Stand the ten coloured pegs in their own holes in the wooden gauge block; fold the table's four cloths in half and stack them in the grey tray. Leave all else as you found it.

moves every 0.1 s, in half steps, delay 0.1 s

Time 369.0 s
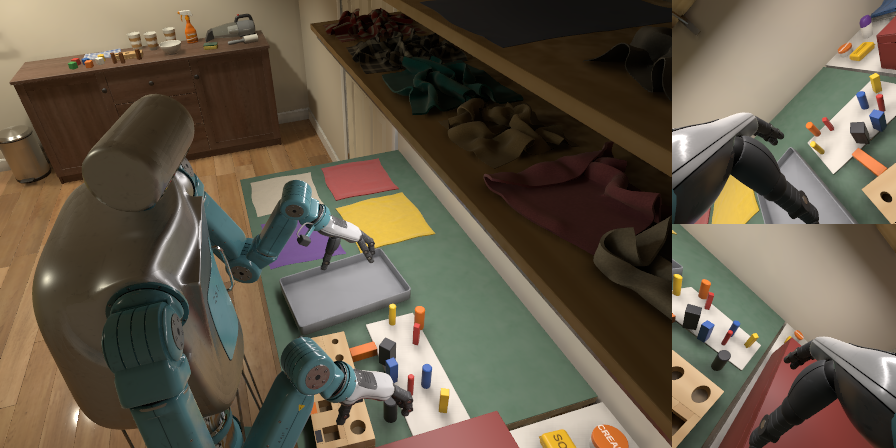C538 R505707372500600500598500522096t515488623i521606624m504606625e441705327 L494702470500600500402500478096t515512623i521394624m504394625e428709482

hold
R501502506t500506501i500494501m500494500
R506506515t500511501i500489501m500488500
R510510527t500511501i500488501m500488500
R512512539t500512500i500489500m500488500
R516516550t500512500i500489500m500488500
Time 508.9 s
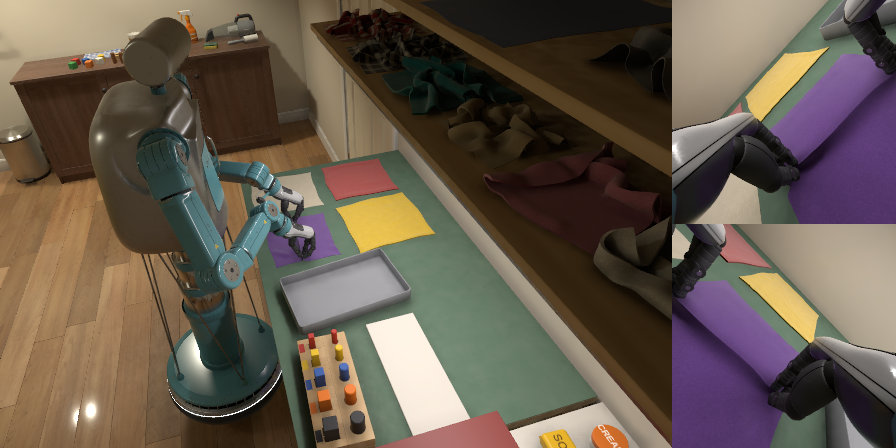C538 R457758547501600500596499530000t515531623i521545624m503545624e413706468 L445758594500600500402500480000t515467624i521453624m503455624e358715627

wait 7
R502500499 L500502500
R502494499 L500498500
R502488499 L501490502
R501482502 L501484502
R501476502 L500478500
R500474500t502524491 L500474500
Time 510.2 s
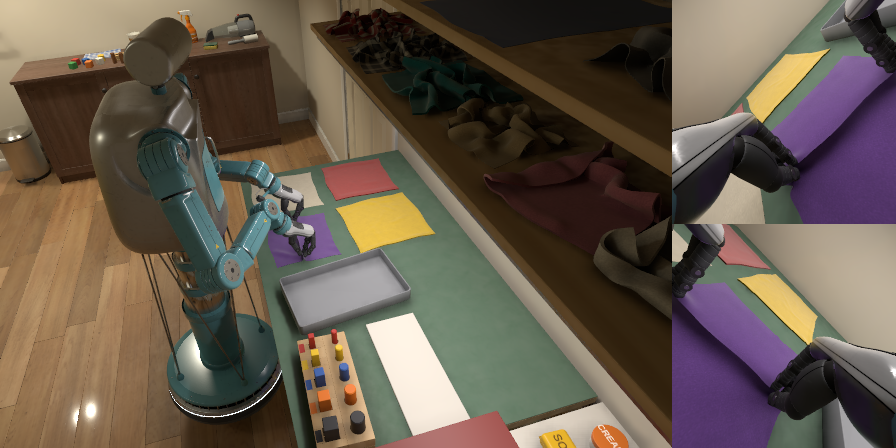C538 R457756547501600500596499530000t515531624i521545624m503544624e414706468 L445756594500600500402500480000t515467624i521454624m503455625e358715627

R500472500 L500470500
R500472500 L500472500
R500472500 L500472500
R500474500 L502472499
R500476500 L502476499
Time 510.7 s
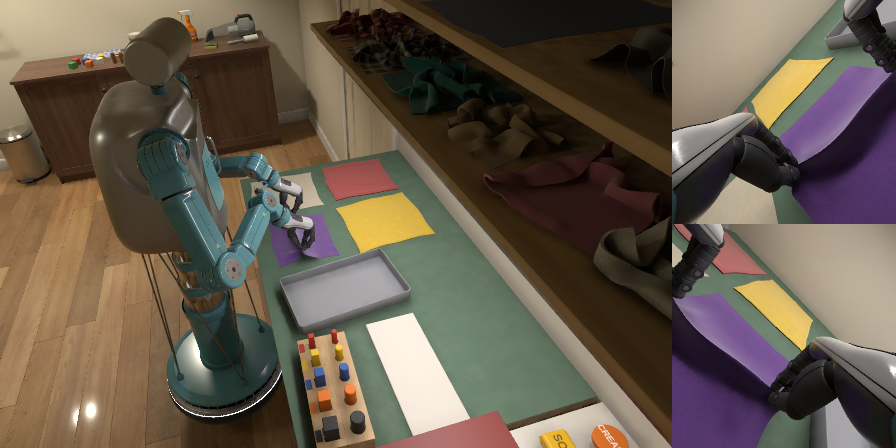C538 R457749547501600500596499530000t515531623i521545624m503544624e415705468 L445749594500600500402500480000t515467624i521454624m503455625e359715627

R500478500 L500480500
R500484500 L500484500e508500507
R500490500 L500488500
hold
hold
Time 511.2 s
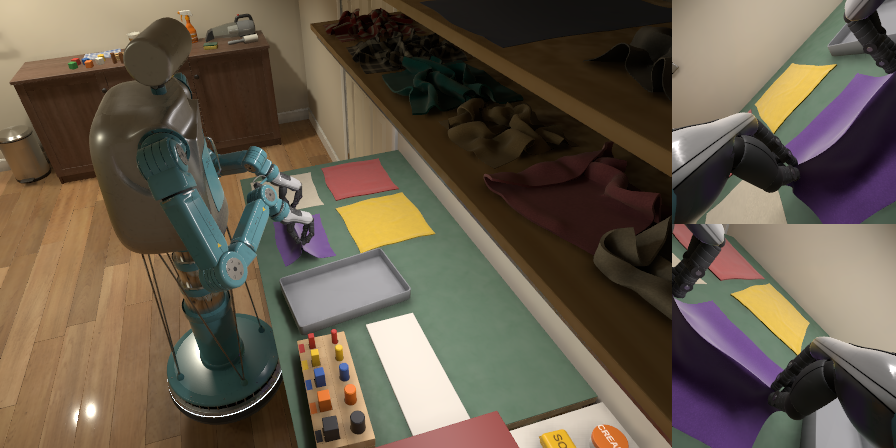C538 R457744547501600500596499529000t515531623i521545624m503544624e416705468 L445744594500600500402500480000t515467624i521454624m503455625e361715627

hold
hold
hold
hold
R501494502e509494500 L500494500
R501488502 L500488500
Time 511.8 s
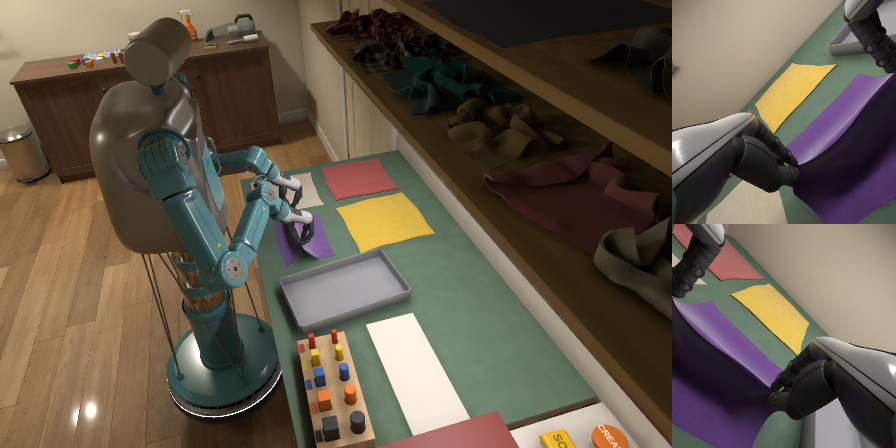C538 R457744547501600500596499529000t515531623i521545624m503544624e416705468 L445744594500600500402500480000t515467624i521454624m503455625e361715627

R503480501 L503480501
R502474499 L503474501
R504466500 L504468500
R505462502 L507462501
R511460503 L510460501
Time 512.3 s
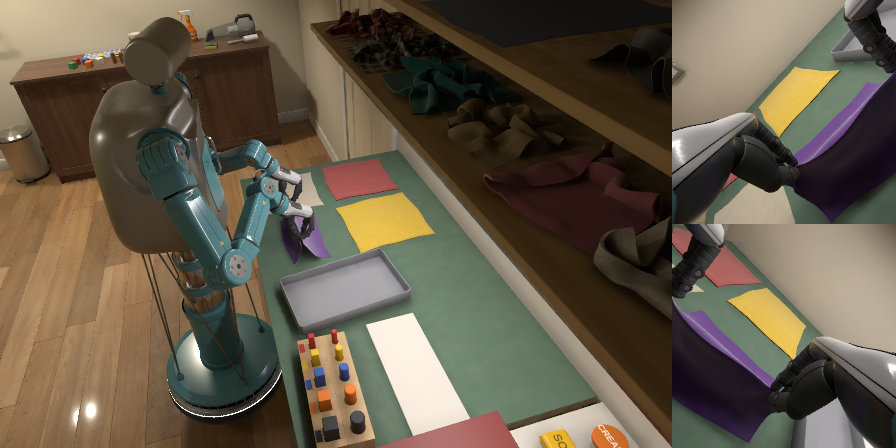C538 R458737547501600500596499530000t515531623i521545624m503544624e419704468 L446737594500600500402500480000t515467624i521454624m503455625e363715626

R514462504 L514462504
R518464504 L518464504e540494510
R523466504 L523466505e549490523
R528470505 L527470508e547488515
R531472506 L529472507e540490503
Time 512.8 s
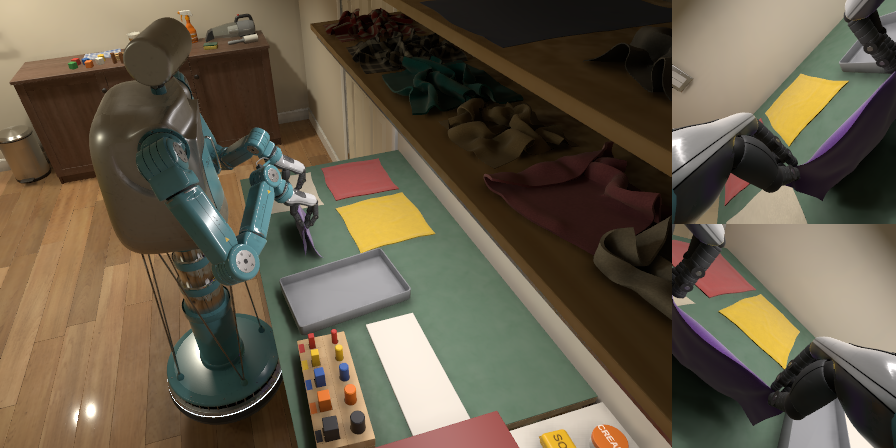C538 R462728548501600500596499530000t515531623i521545624m503544624e424703472 L451728595500600500402500480000t515467624i521454624m503455625e372713628

R531472506 L529472507e538490500
R528472505 L529472507e541488508
R528476505 L526476506e540486515
R523480504 L522480506e534486516
R515484503 L516484505e523488508
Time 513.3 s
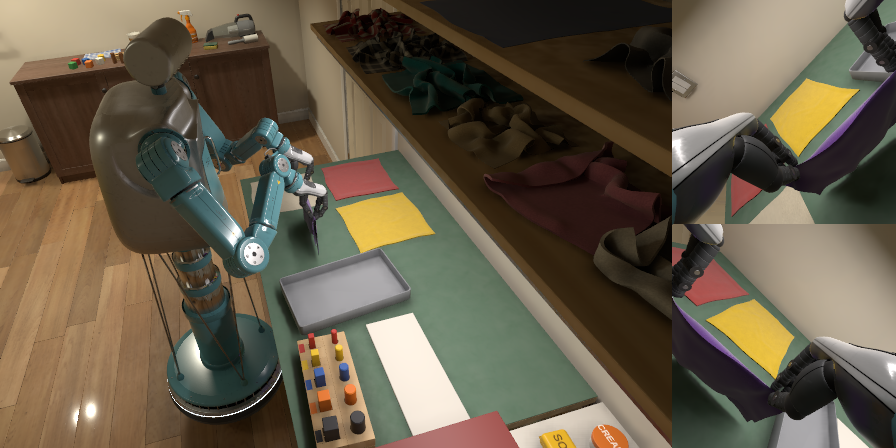C538 R470721549501600500596499530000t515531623i521545624m503544624e430700475 L458721597500600500402500480000t515467624i521454624m503455625e383710630

R511490503 L511488503
R507496501
hold
L502500499
hold
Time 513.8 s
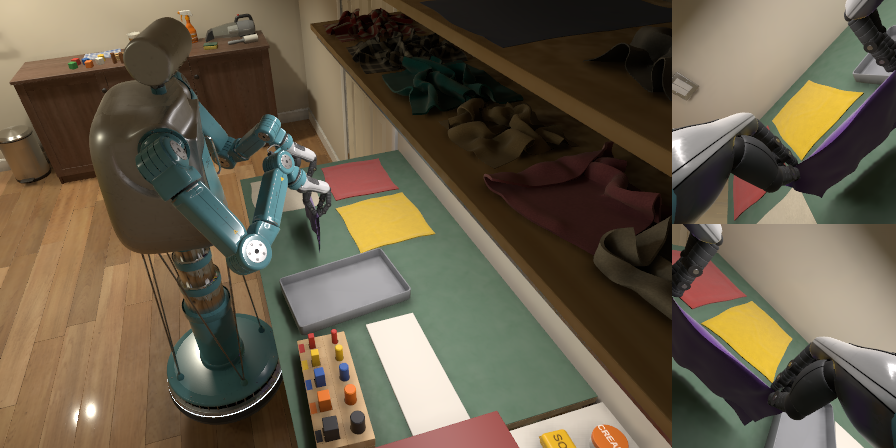C538 R472719550501600500596499529000t515531623i521545624m503544624e432699477 L460719598500600500402500480000t516467624i521454624m503455625e386709631

L500500500
hold
hold
hold
hold
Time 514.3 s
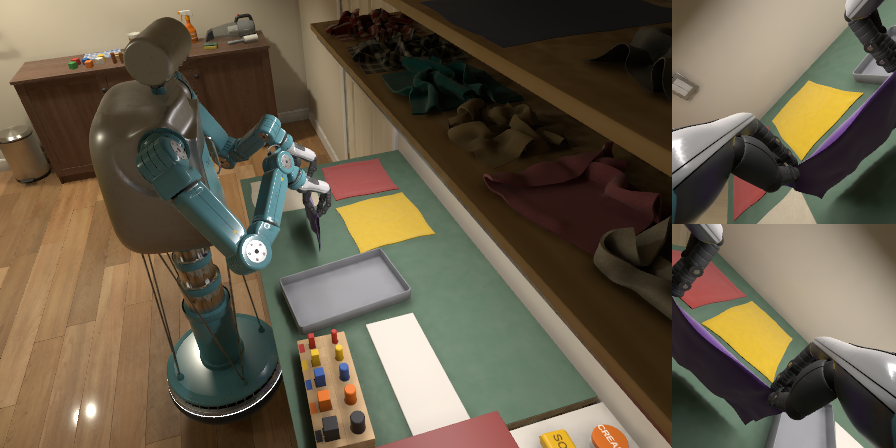C538 R472719550501600500596499529000t515531623i521545624m503544624e432699476 L460719597500600500402500480000t516467624i521454624m503455625e386709631

hold
hold
hold
hold
hold
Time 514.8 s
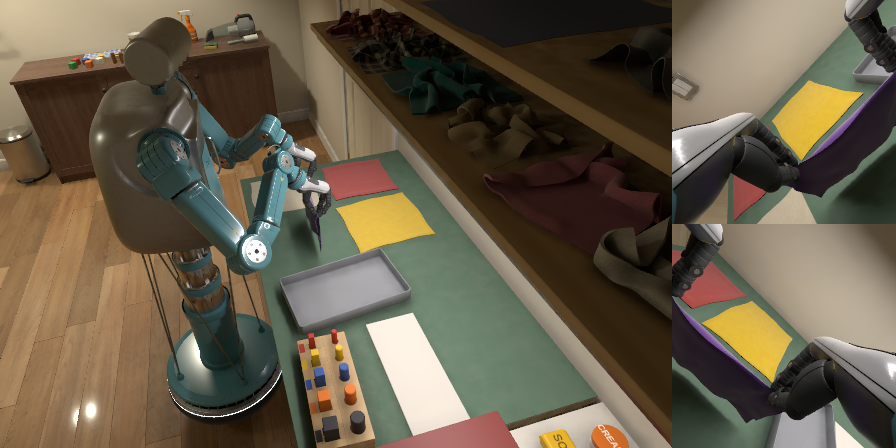C538 R472719550501600500596499529000t515531623i521545624m503544624e432699476 L460719597500600500402500480000t516467624i521454624m503455625e386709631

hold
hold
hold
hold
R497498506500502500500 L503498505500504500500
R495496512500506500500 L507498512500508500500
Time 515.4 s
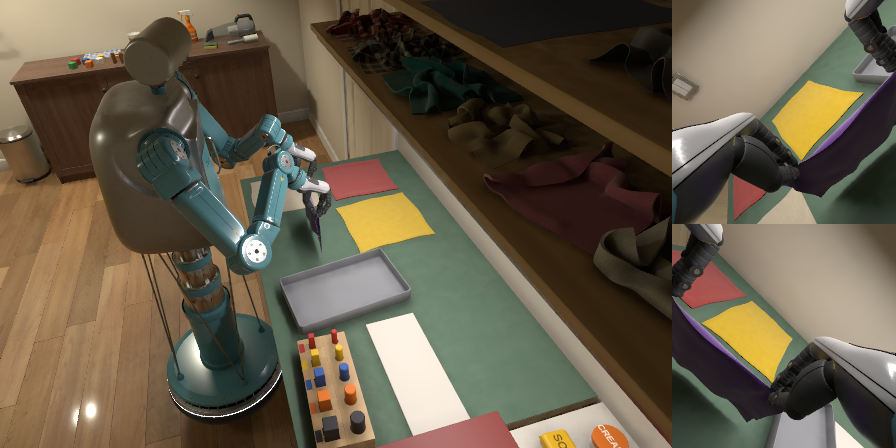C538 R472719550501600500596499529000t515531623i521545624m503544624e432699476 L460719597500600500402500480000t516467624i521454624m503455625e386709631

R492496518500510500500 L512496523500512500500
R489494522500512500500 L517494527500514500500
R486492528500516500500 L521494534500518500500
R483492536500518500500 L523492538500522500500
R481492540498520501500 L523492542500524500500
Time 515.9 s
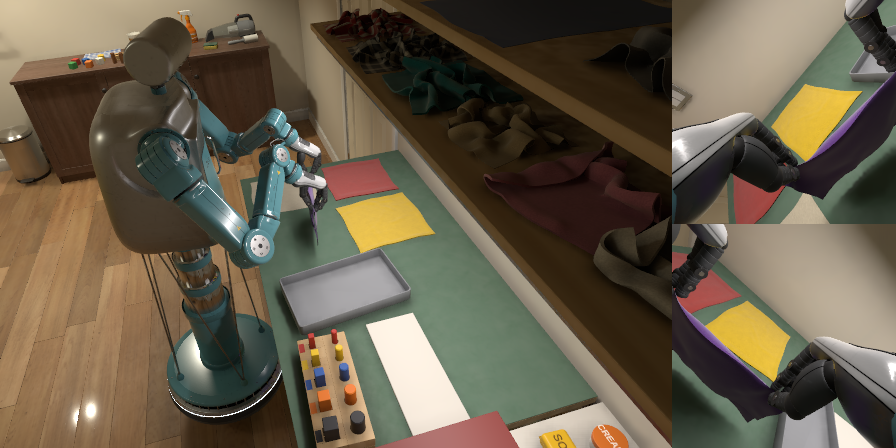C538 R469717556501600500598499519000t515531623i521545624m503544624e432701484 L464718604500600501400500493000t516467624i521454624m503455625e387707636

R481492540498520501500 L525492541500524500500
R482490542500518500500e514492554 L524492539498524501500
R482490546503516501500e569442531 L525490537497524499500
R483492544501518502500e615384519 L525490537499524498500
R486494537498522501500e606372531 L525492537500524500500
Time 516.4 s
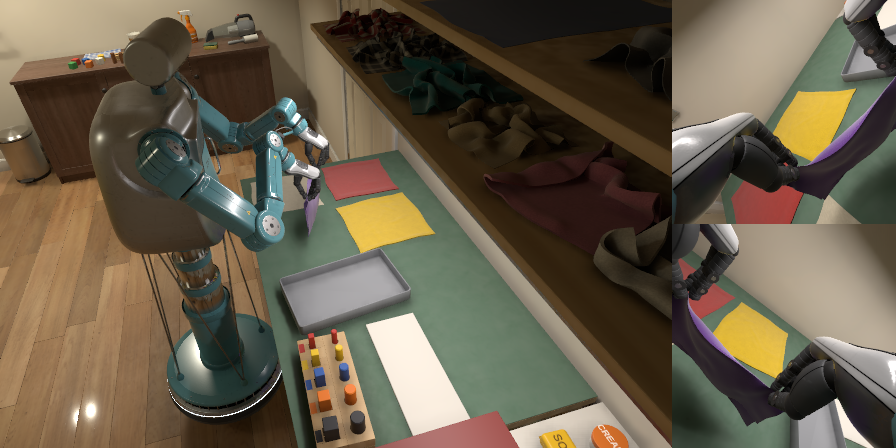C538 R464715567500600501600500502000t515531623i521545624m503544624e438697498 L470715615500600500401500515000t516467624i521454624m503455625e389702646

R486492537498522501500e568394550 L525492537500524500500
R484492541499520503500e540420560 L522492536500524500500
R484492538501518502500e522442557 L519492531500522500500
R489492534501516502500e509458550 L518494524500518500500
R491494525501512502500e502472538 L514494517499512498500
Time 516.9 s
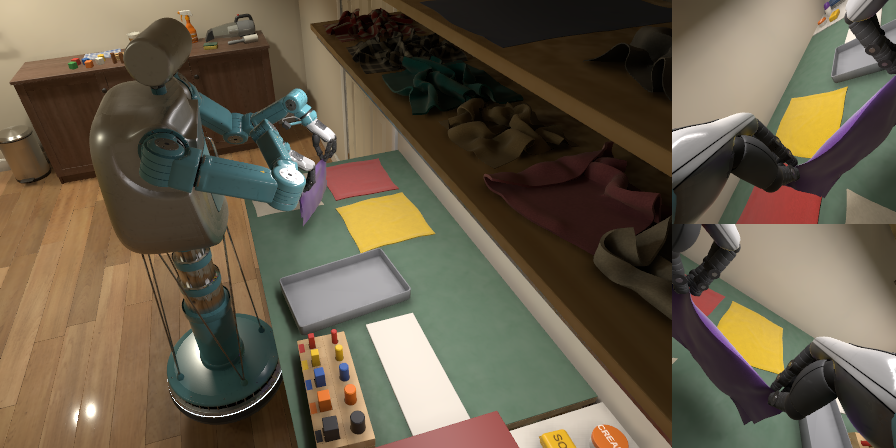C538 R460713577500600500599500484000t515531623i521545624m503545624e455672510 L476713623500600500407500536000t515467624i521454624m503455625e392696653

R493496520501508502500e501480527 L509496513499508498500
L504498507500506500500
R500498504
hold
hold
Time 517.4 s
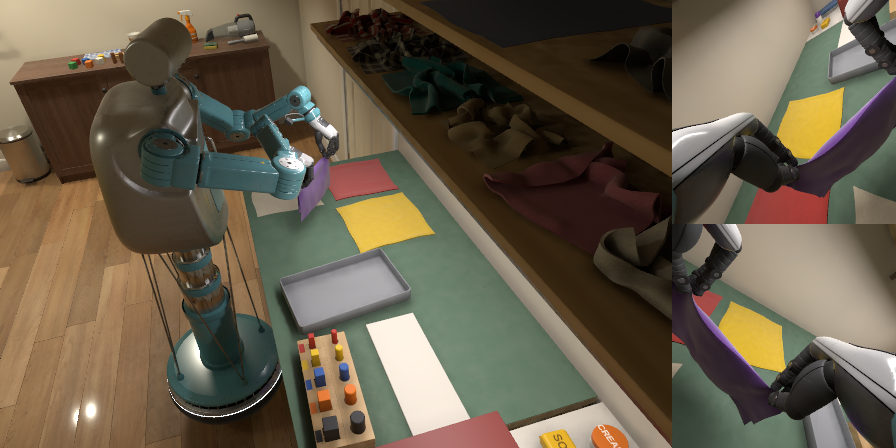C538 R459713581499600500598501479000t515531623i521545624m503545624e455668516 L478713626500600500409500542000t515467624i521454624m503455625e394694654

hold
hold
B500500496
B501500487
B502500476
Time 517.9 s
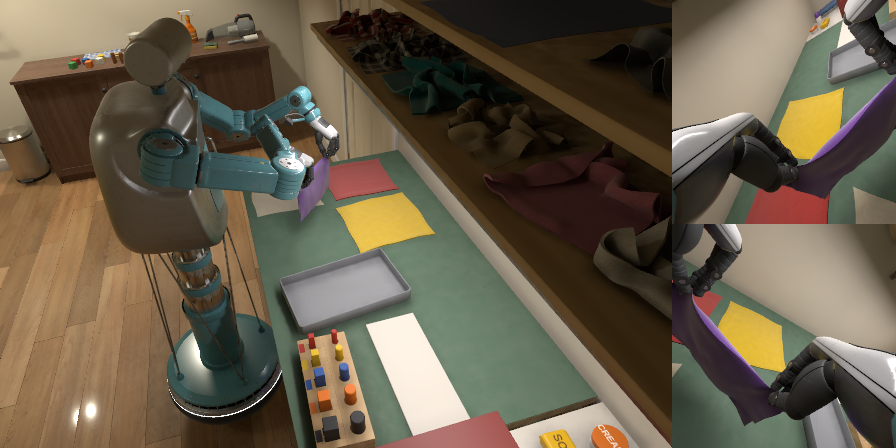C538 R459713580499600500598501478000t515531623i521545624m503545624e455668516 L478713625500600500409500542000t515467624i521454624m503455625e394694654

B503501465
B504501454
B505501445
B505502438
L502500499 B506502432
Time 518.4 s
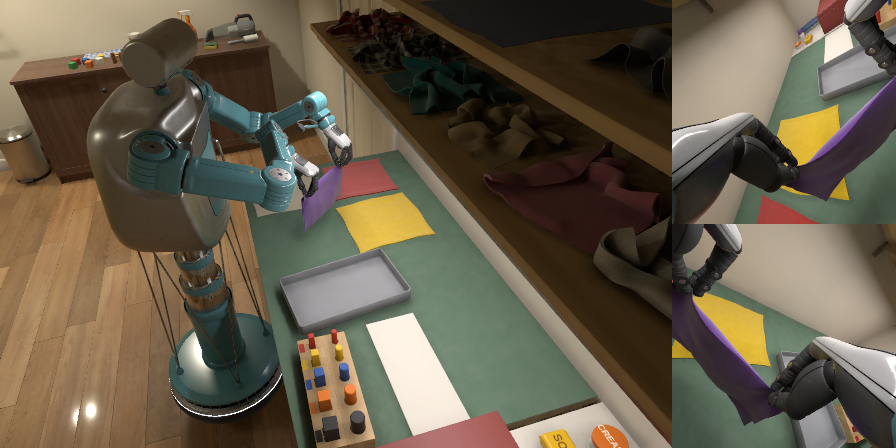C538 R465713564499600500593501463000t515531623i521545624m503545624e451668503 L491713605500600500418500557000t515467624i521454624m503455625e410694649

B506502427
B506502423
R499500498 B507502422
B507501423
B506501426
